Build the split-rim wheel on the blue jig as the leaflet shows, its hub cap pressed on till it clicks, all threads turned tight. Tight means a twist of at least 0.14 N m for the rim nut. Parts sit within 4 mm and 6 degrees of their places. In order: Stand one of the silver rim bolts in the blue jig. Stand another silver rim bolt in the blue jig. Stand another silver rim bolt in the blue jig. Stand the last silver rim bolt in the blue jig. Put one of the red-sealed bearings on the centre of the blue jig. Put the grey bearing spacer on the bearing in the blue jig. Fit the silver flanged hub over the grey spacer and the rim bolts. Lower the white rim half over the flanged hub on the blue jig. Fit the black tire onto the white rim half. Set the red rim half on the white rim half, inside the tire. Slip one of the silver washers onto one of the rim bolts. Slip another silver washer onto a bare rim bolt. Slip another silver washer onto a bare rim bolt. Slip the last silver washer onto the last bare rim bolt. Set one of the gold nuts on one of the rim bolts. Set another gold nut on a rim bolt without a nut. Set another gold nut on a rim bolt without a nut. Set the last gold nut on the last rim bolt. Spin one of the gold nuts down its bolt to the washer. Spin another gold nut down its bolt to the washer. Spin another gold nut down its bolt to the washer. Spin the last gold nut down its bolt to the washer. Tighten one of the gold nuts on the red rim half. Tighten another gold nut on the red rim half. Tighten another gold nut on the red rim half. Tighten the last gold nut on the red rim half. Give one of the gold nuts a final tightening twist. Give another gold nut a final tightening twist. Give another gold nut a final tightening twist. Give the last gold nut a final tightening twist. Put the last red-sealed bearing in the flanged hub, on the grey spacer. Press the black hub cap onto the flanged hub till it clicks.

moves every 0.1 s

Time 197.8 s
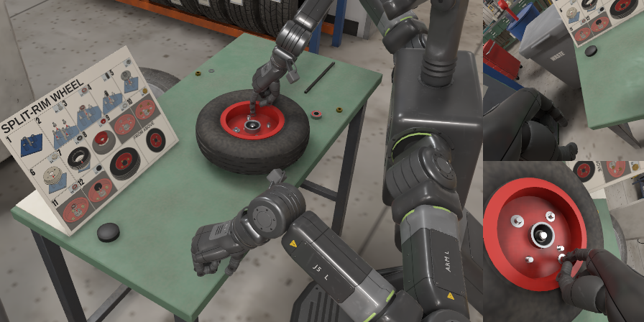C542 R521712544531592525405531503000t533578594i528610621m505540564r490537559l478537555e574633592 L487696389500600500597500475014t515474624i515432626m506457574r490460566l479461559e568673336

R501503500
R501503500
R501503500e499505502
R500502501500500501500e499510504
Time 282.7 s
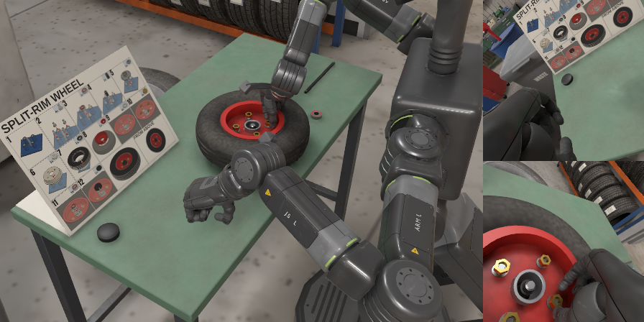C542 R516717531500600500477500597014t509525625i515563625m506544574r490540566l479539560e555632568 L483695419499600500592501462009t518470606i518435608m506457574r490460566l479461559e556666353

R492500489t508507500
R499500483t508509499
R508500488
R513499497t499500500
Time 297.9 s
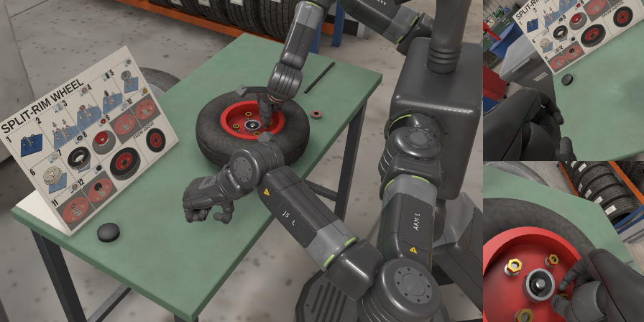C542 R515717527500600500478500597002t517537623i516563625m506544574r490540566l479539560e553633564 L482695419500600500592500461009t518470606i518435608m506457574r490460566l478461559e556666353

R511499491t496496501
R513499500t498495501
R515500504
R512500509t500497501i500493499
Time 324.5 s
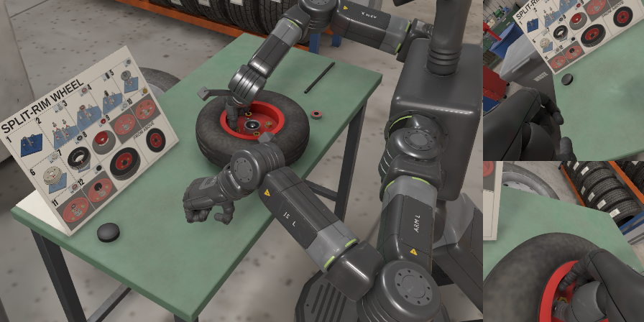C542 R492717525499600500479500598007t517531625i515562625m506544574r490540566l479539560e546650560 L482695419500600500592501462009t518470606i518435608m506457574r490460566l478461559e556667353

R502499489e496510493
R506500485t498504499e495515493
R511500491t498499500e498512500
R514499499t499496501i500499500
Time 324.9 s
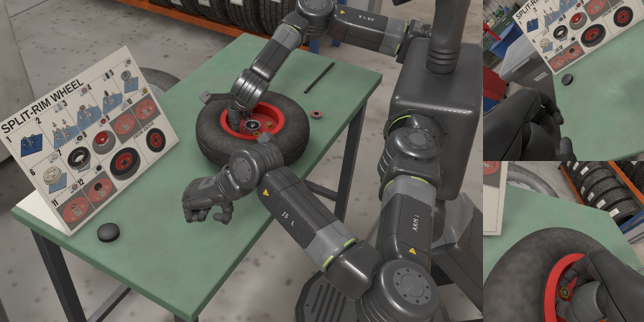C542 R494717521499600500479500598007t515534624i515568626m506544574r490540566l479539560e545654559 L482696419500600500592500461009t518470606i518435608m506457574r490460566l478461559e556666353

R516499502i500495499
R513499507t500497500i500493498e503493506
R505499514i500491498e505488508
R497499517t500499500
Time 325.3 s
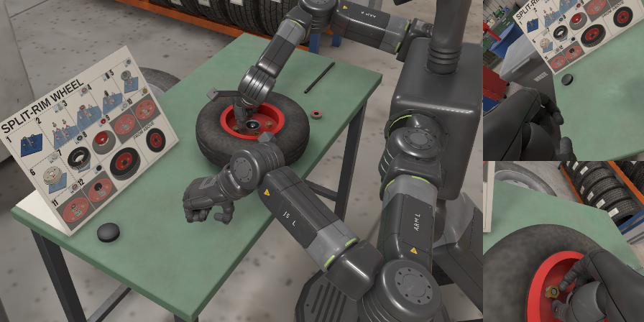C542 R497717525499600500478500598007t515531624i515562625m506544574r490540566l479539560e547651562 L482695419500600500592501462009t518470606i518435608m506457574r490460566l478461559e556666353

R491499511i500500501
R488500503
R487500499t503505499i500502500
R490500494t505508499
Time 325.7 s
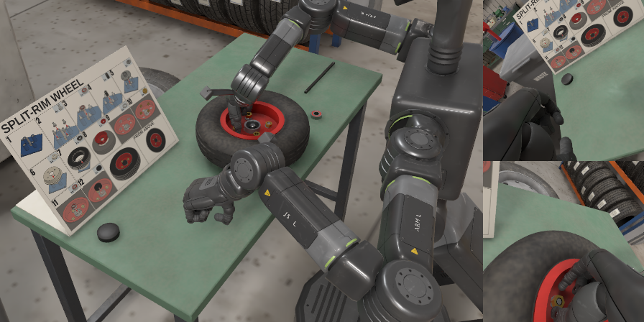C542 R493717525499600500478500598014t511524625i516562625m506544574r490540566l479539560e546651562 L482695419500600500592501462009t518470606i518435608m506457574r490460566l478461559e556666353

R496499486t505509499e494510487
R504499484t504509498e495513491
R510500491t500501500
R514499499t499498500
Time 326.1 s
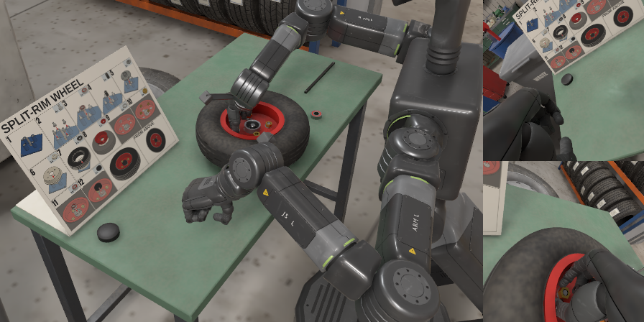C542 R494717521499600500479500598008t516533624i515568626m506544574r490540566l479539560e545655559 L482696419500600500592500462009t518470606i518435608m506457574r490460566l478461559e556666353

R516499502i500495500e503494506
R513499507i500493499e504490507
R506499515i500491498e505489509
R497499517i500493498
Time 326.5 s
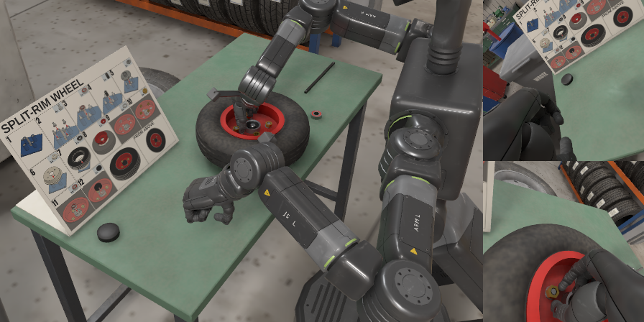C542 R497717525499600500478500598007t515531624i515561625m506544574r490540566l479539560e547651563 L482695419500600500592500462009t518470606i518435608m506457574r490460566l478461559e556666353

R491499511i499500500
R488500503
R487500499t503505500i500503501
R489500494t505507499
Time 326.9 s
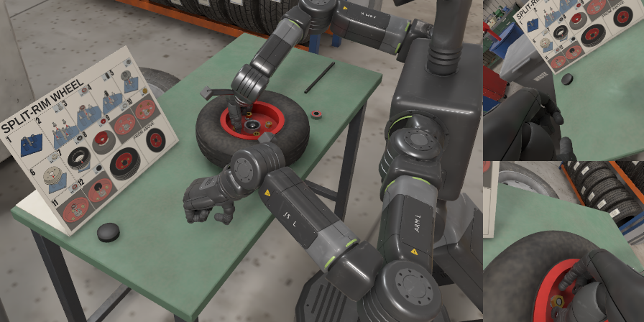C542 R494717525499600500478500598014t511524625i515562625m506544574r490540566l479539560e546652562 L482695419499600500592501462009t518470606i518435608m506457574r490460566l478461559e556667353

R496499486t506509499i500501500e494510487
R504499484t505510499e495514491
R510499491t501502500e498509498
R514499499t499498500e501499503
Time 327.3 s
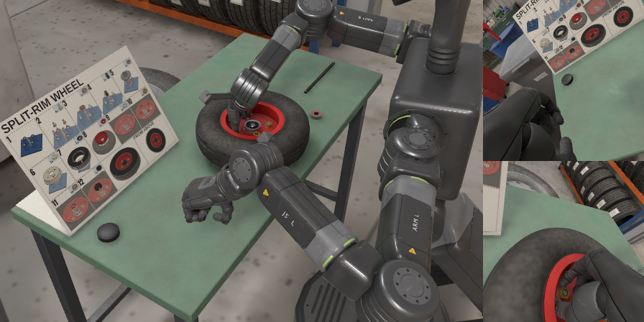C542 R494717521499600500479500598008t517533624i515568626m506544574r490540566l479539560e545655559 L482696419500600500592500462009t518470606i518435608m506457574r490460566l478461559e556666353

R516500502i500495499e503494506
R513499507i500493499e504490507
R506499514i500491498e505489509
R497499517e504492507
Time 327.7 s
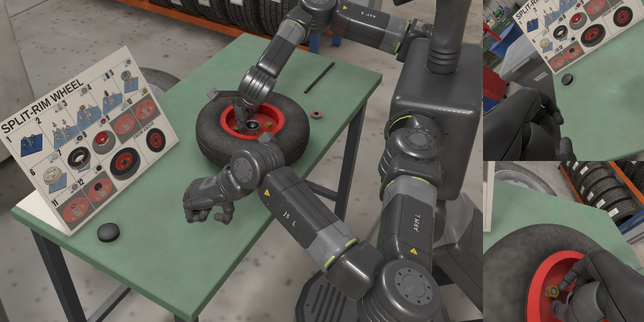C542 R498717524499600500478500598007t516531624i515562625m506544574r490540566l479539560e547652563 L482695419500600500592500462009t518470606i518435608m506457574r490460566l478461559e556667353

R491499511i499500500e501497501
R488499503i500502501e498502495
R486500499t502505500e495504489
R489500494t504508499i500501500e495505488
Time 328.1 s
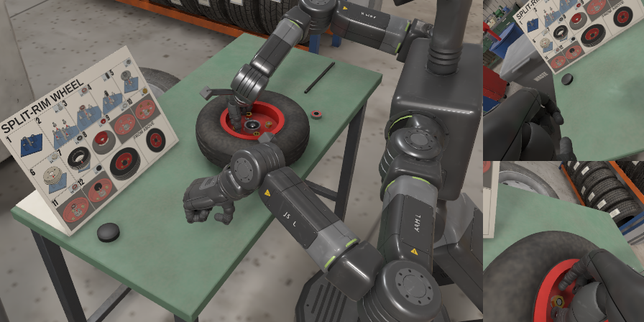C542 R494717525499600500478500598014t511524625i515563626m506544574r490540566l479539560e546652562 L482695419499600500592501462009t518470606i518435608m506457574r490460566l478461559e556666353

R496500486t505510499e494510487
R505500484t504509499e495511490
R511499491t501501500e498508498
R514499499t499498500e501501504
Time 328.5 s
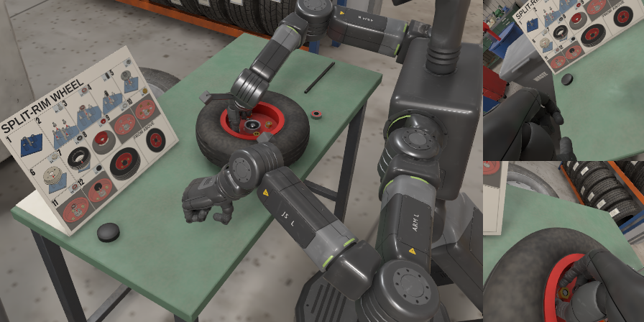C542 R494717521499600500479499598008t516533624i515568626m506544574r490540566l479539560e545655559 L482696419500600500592500462009t518470606i518435608m506457574r490460566l478461559e556666353

R516499502i500495499e503496507
R513499507t499498500i500493499e504490507
R506499515i500491498e505489509
R497499517i500494499e504492507
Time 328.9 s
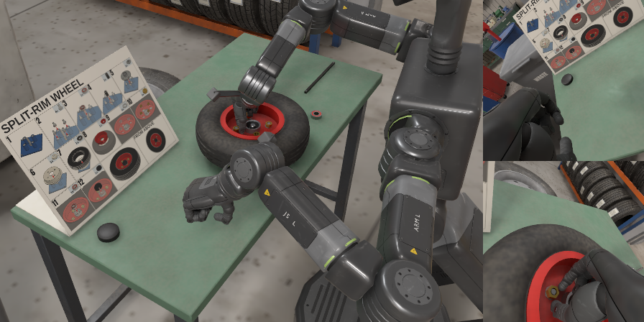C542 R497717525499600500478500598007t515530624i515561625m506544574r490540566l479539560e547652563 L482695419499600500592501462009t518470606i518435608m506457574r490460566l478461559e556666353

R491499511i499500500e501497501
R491499501i500502501e497501493
R495500494t503505499i500502500
R499500492t505507499
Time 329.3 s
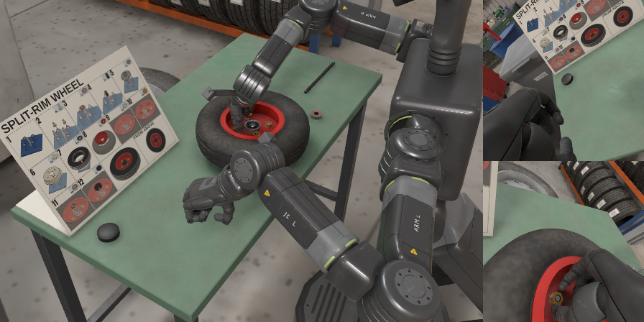C542 R495717524499600500478500598010t514528624i516562625m506544574r490540566l479539560e546651562 L482696419500600500592500462009t518470606i518435608m506457574r490460566l478461559e556667353

R501499495t504506499
Rt503505499
hold
Rt501503500
R501498501
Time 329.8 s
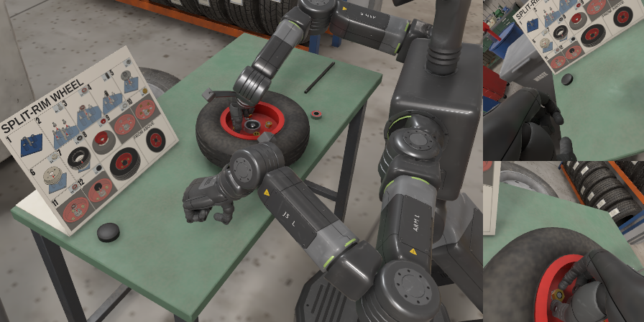C542 R495717523499600500479500598007t516531624i516563625m506544574r490540566l479539560e546651561 L482695419500600500592500462009t518470606i518435608m506457574r490460566l478461559e556667353

R503485499t500502500
R506472497500498500500e505474497
R507475497500492500500t499500500e507472499
R506487498500486500500t499498500
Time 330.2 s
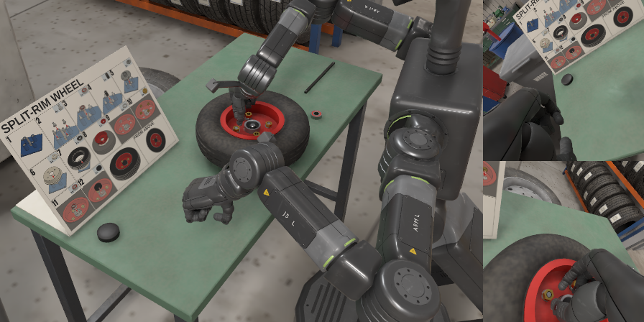C542 R497709522499600500471500596005t516533624i516563625m506544574r490540566l479539560e548644561 L482695419500600500592501461009t518470606i518435608m506457574r490460566l478461559e556666353

R504496499500483500500
R504497499500481500500t499498500
R504497498500481500500
R505497498500481500500
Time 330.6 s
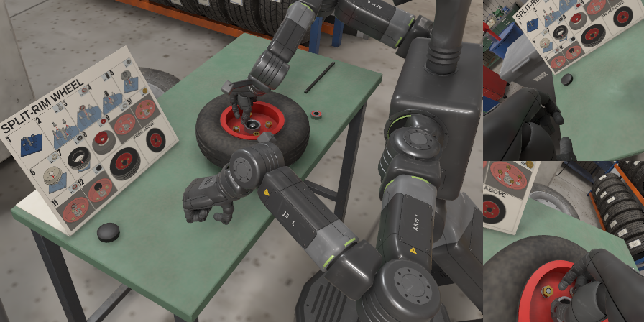C542 R498708521499600500447500585008t515531624i516563625m506544574r490540566l479539560e551641566 L482695419500600500592500462009t518470606i518435608m506457574r490460566l478461559e556666353

R505498497500482500500e506501514
R505499498500482500500e506503515
R506500498500482500500e506503514
R506499497499482500500
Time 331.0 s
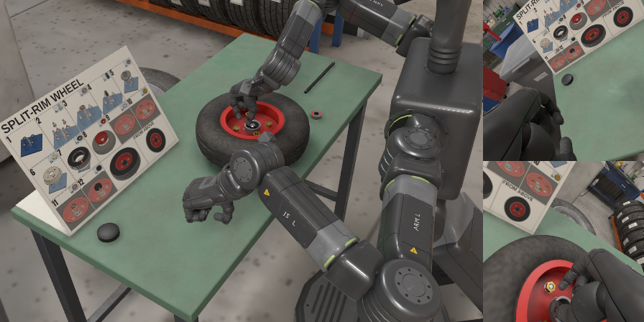C542 R500708520499600500426500568008t515530624i516563625m506544574r490540566l479539560e553641572 L482695419500600500592501462009t518470606i518435608m506457574r490460566l478461559e556666353

R506500497499482500500
R506499497500481500500
R506499497500481500500
R506500498500481500500
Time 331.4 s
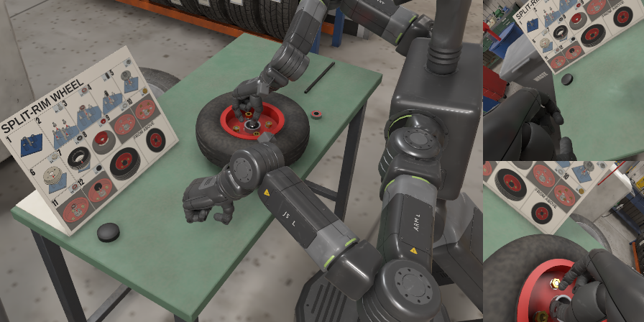C542 R502708518500600500412500548008t515530624i516563625m506544574r490540566l479539560e557642577 L482695419500600500592500462009t518470606i518435608m506457574r490460566l478461559e556666353

R506500498500482500500
R507500497500482500500
R506500497499482501500
R506500497499481500500
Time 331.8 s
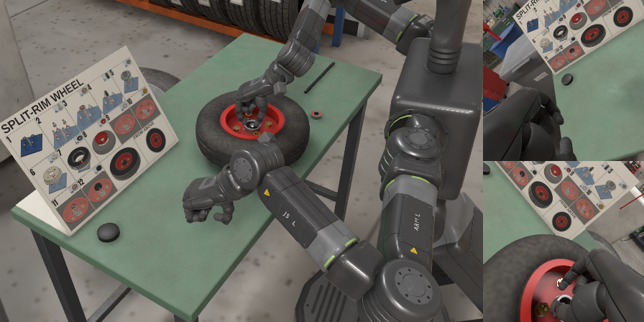C542 R504708517500600500403500523008t515530624i516563625m506544574r490540566l479539560e560643583 L482695419500600500592500462009t518470606i518435608m506457574r490460566l478461559e556666353

R506500497500481500500
R506500497500482500500
R506500497499482500500
R505501498499482500500
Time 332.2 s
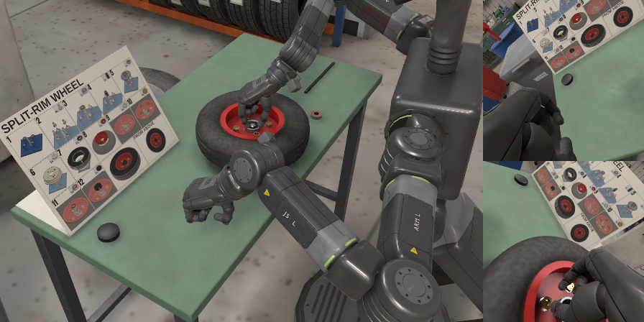C542 R506709515500600500400500496008t515530624i516563625m506544574r490540566l479539560e564644588 L482695419500600500592500462009t518470606i518435608m506457574r490460566l478461559e556666353

R505505499500484500500
R505510499500488500500
R504508499499494500500
R502503500499498500500
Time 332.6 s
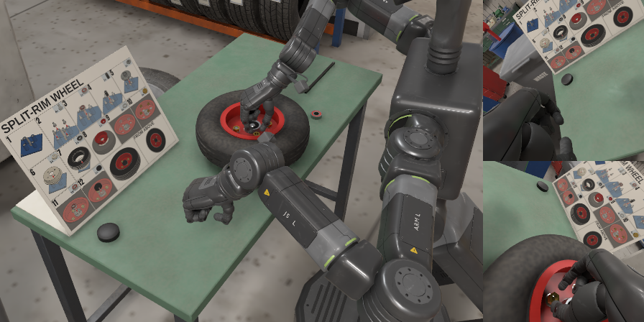C542 R508712514500600499402500479008t515530624i516563625m506544574r490540566l479539560e566647591 L482695419500600500592500462009t518470606i518435608m506457574r490460566l478461559e556666353

hold
hold
R501503501
R501508501501500500500
R501511501
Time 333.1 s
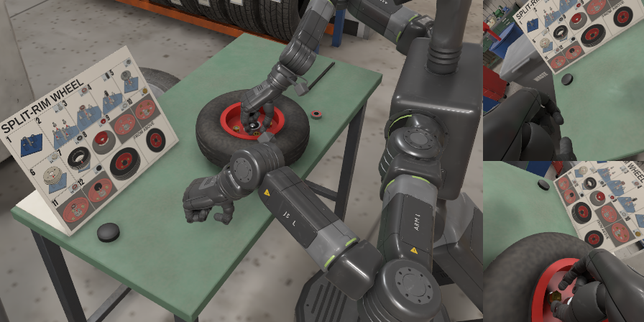C542 R508714515500600500402500478008t515530624i516563625m506544574r490540566l479539560e565648591 L482695419500600500592500462009t518470606i518435608m506457574r490460566l478461559e556666353

R500510501
R500506501
hold
hold
hold
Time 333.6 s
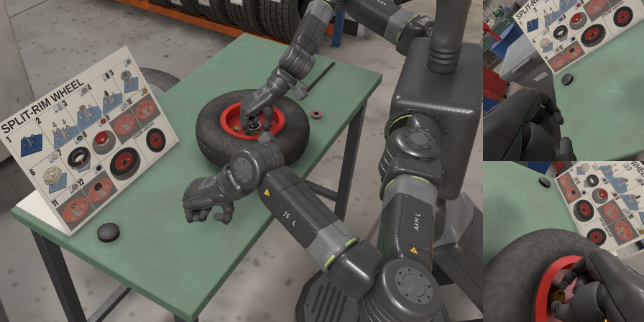C542 R508717515500600500402500478008t515530624i516563625m506544574r490540566l479539560e565650591 L482695419500600500592500462009t518470606i518435608m506457574r490460566l478461559e556666353

R507499497
R512499494
R510499500e502496501
R504499508
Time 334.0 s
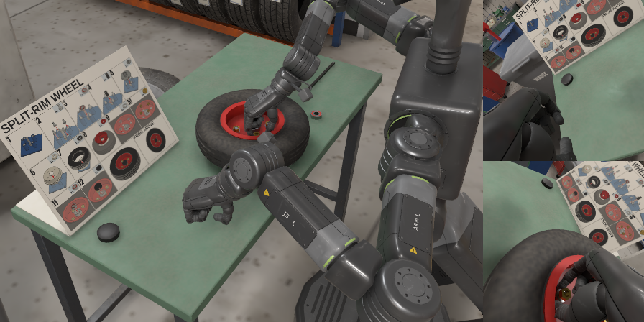C542 R511716513500600500402500478009t515531624i515566626m506544574r490540566l479539560e565649591 L482696419500600500592500462009t518470606i518435608m506457574r490460566l478461559e556666353

R500499514
R496500515i499494499
R488500509i500492499
R483500501i500492498
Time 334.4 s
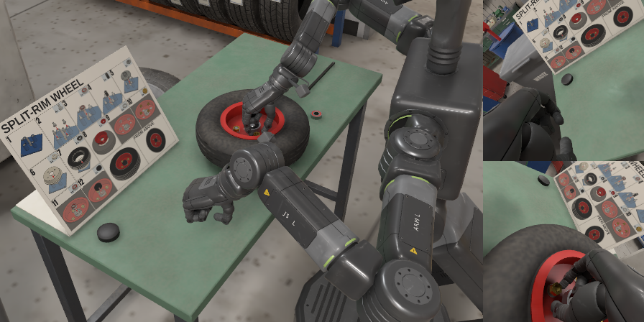C542 R508716518500600500402500478008t515530624i515564626m506544574r490540566l479539560e567650593 L482695419500600500592500462009t518470606i518435608m506457574r490460566l478461559e556666353

R487499492i500497499
R496499488i500501500
R503499487
R506499487t506505500i500502501
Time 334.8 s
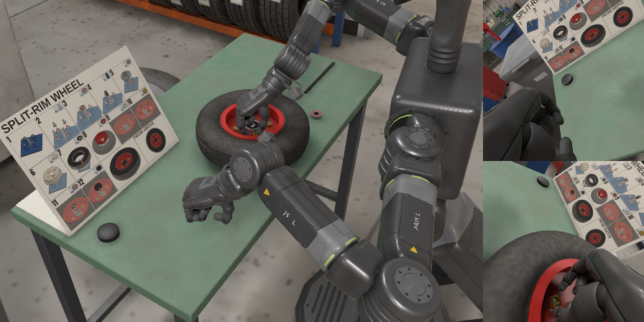C542 R506717514501600500402501479012t508525624i516562625m506544574r490540566l479539560e563650589 L482695419500600500592500461009t518470606i518435608m506457574r490460566l478461559e556666353

R513499492t509507500
R519499500t509510499
R514499509
R505500513t501500500
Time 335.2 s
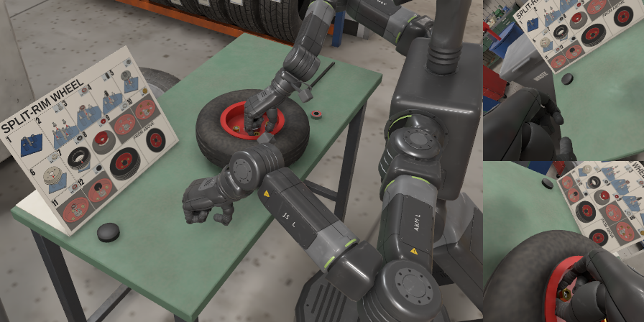C542 R511716513500600500402500478005t517534624i516564626m506544574r490540566l479539560e565650591 L482696418500600500592500462009t518470606i518435608m506457574r490460566l478461559e556666353

R499500515500500500500t499497500
R496500515i499496499
R489500509t498498500i499494498
R483500500i500493498
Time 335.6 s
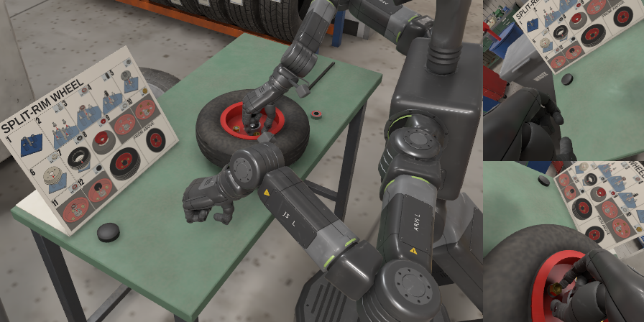C542 R508716518500600500402500478008t516531624i515564626m506544574r490540566l479539560e567650593 L482695419500600500592500462009t518470606i518435608m506457574r490460566l478461559e556666353

R487500492i500498499
R496499489
R502499487t502503500i500501501
R506499487t506505500
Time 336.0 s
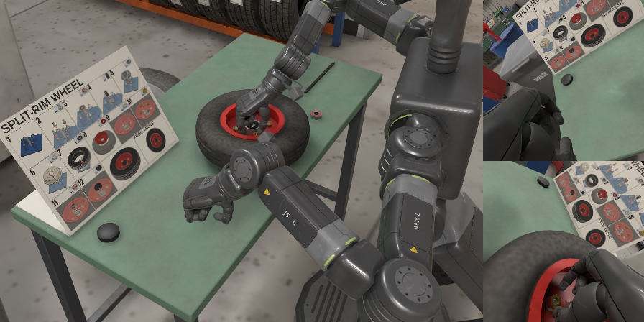C542 R505717515500600500402500478012t509525625i515562625m506544574r490540566l479539560e563650589 L482695419500600500592500461009t518470606i518435608m506457574r490460566l478461559e556666353

R514499492t509508499e499495497
R519499500t509510499
R514499509t503506499
R506499513t500500501
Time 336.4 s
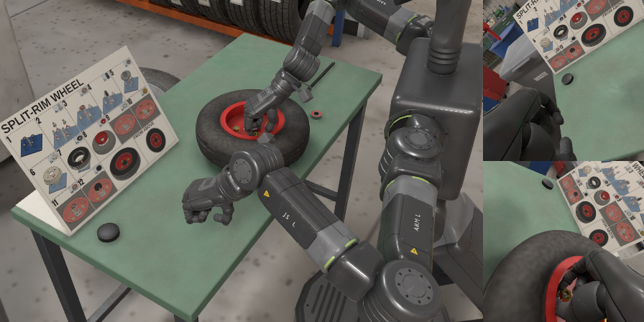C542 R511717513500600500402500478005t517534624i516564626m506544574r490540566l479539560e565649590 L482696418500600500592500462009t518470606i518435608m506457574r490460566l478461559e556666353

R500500515
R495500516t498497500
R488500509i500493498
R483500501i500493498
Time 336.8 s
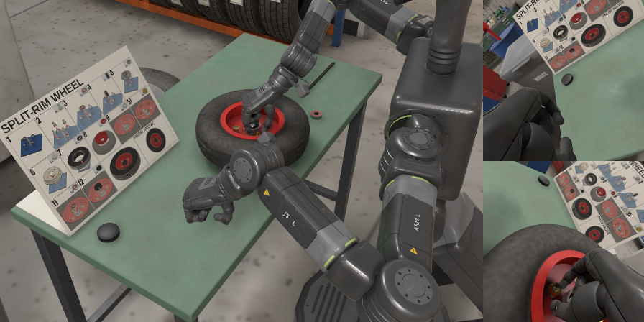C542 R509717517500600500402500478008t516531625i515566626m506544574r490540566l479539560e567649593 L482695419500600500592500462009t518470606i518435608m506457574r490460566l478461559e556666353

R487500492i500498499
R496499488i500501500
R503499486
R507499487t506505500
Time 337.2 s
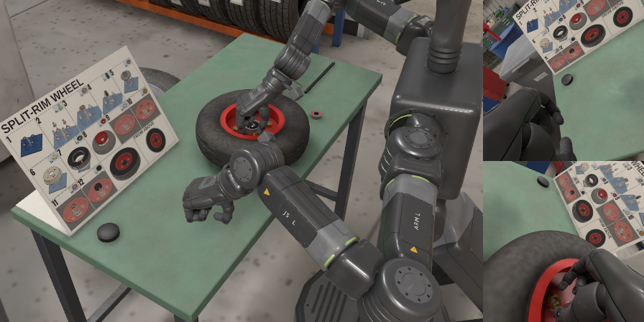C542 R505717514500600500402500478013t508525624i516562625m506544574r490540566l479539560e563649589 L482695419500600500592500461009t518470606i518435608m506457574r490460566l478461559e556666353

R514499492t509507500
R518499500t509510499
R514499508t504506499
R506499513t501501500
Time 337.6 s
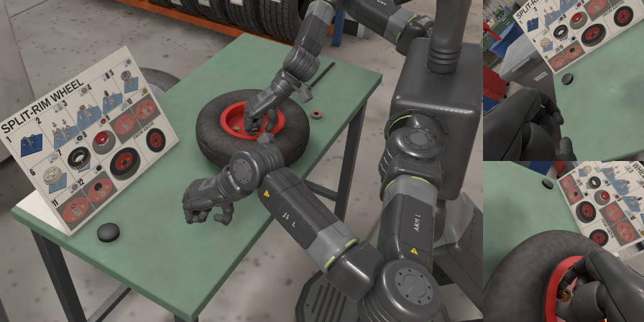C542 R511717513500600500402500478005t517534624i516564625m506544574r490540566l479539560e565649591 L482696418500600500592500462009t518470606i518435608m506457574r490460566l478461559e556666353

R500500515t500497500
R495500516t498497501
R488500509t498498500i499493499
R483500500i500493499
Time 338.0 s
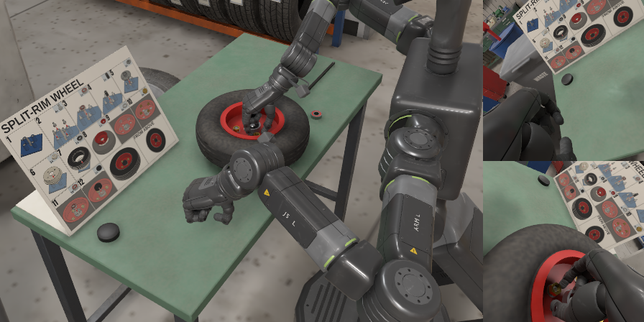C542 R508717518500600500402500478008t516531624i515564625m506544574r490540566l479539560e567650593 L482695419500600500592500462009t518470606i518435608m506457574r490460566l478461559e556666353

R487500492i500498500
R496499488
R503499487i500501500
R506499487t506505500i500501500
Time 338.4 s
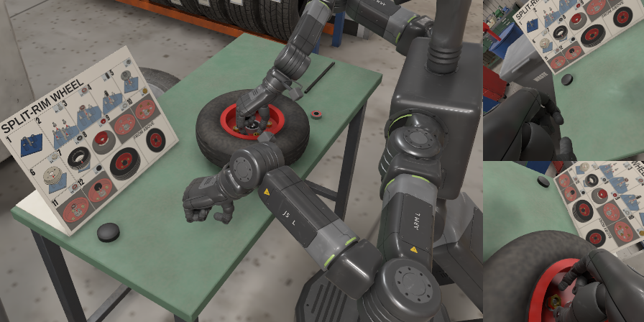C542 R505717514500600500402500478013t508525624i515562625m506544574r490540566l479539560e563650589 L482695419500600500592500461009t518470606i518435608m506457574r490460566l478461559e556666353

R514499492t509507500
R519499499t510510499
R514499509t504506499
R505499513t501500500e509495508
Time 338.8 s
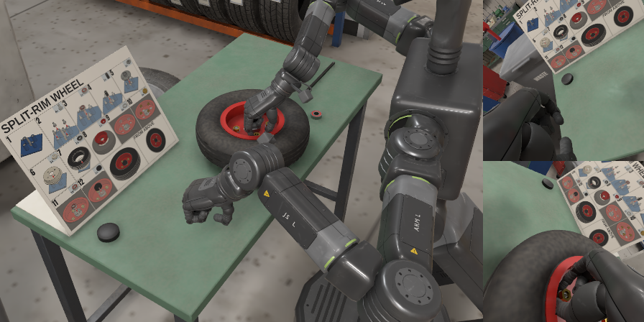C542 R511717513500600500402500478005t517534624i516564626m506544574r490540566l479539560e565650591 L482696418500600500592500462009t518470606i518435608m506457574r490460566l478461559e556666353

R500500515t499497501e508496507
R496500515t498497500
R489500509t498498500i499493499
R483500501i500493499
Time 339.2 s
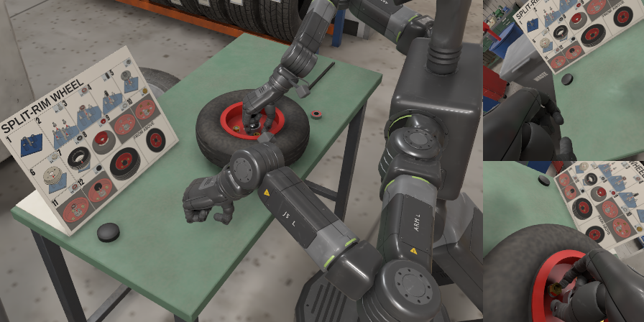C542 R508717518500600500402500478008t516531624i515564626m506544574r490540566l479539560e567649593 L482695419500600500592500462009t518470606i518435608m506457574r490460566l478461559e556666353

R487500492i500497499
R496499488i500501500
R502499487
R504499487t506505500
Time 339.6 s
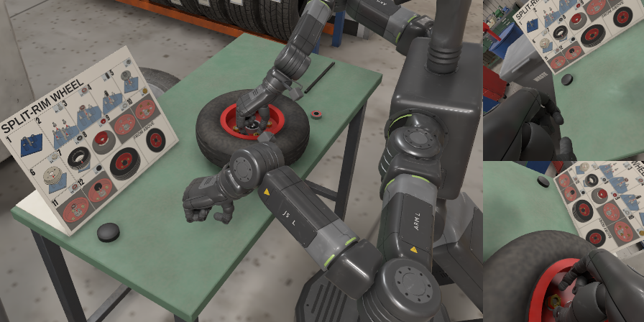C542 R505717514500600500402500478013t508525625i515562625m506544574r490540566l479539560e563649589 L482695419500600500592500461009t518470606i518435608m506457574r490460566l478461559e556666353

R504499490t509507499
Rt510510499
R500499498t506511498
Rt503510498
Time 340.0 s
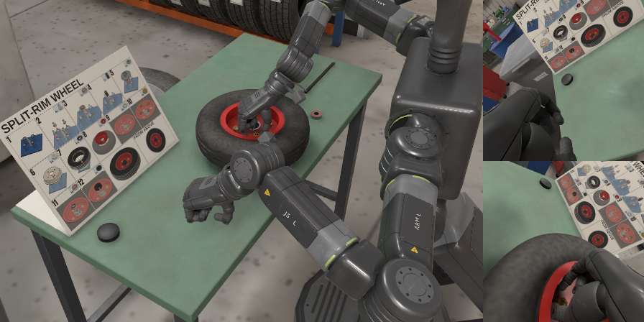C542 R506717512500600500402500479010t518527625i515562625m506544574r490540566l479539560e562649588 L482695419500600500592500462009t518470606i518435608m506457574r490460566l478461559e556666353

Rt501509498
R502499499t499508498i500502500
R511499501t498508498
R517499504t497506499
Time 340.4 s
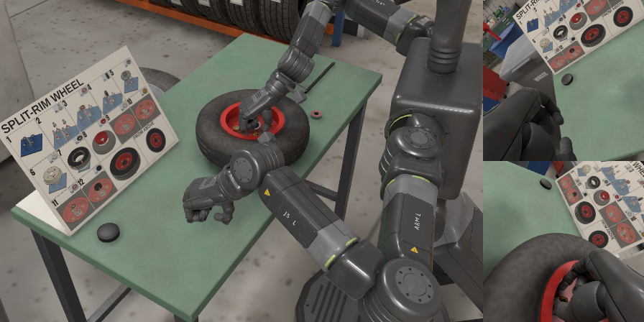C542 R508717512500600500402500479004t519535623i515563625m506544574r490540566l479539560e563649589 L482695419500600500592500462009t518470606i518435608m506457574r490460566l478461559e556666353

R513499509t497500500
R505499513t498495501
R499500516t498494501i500497500
R495500515
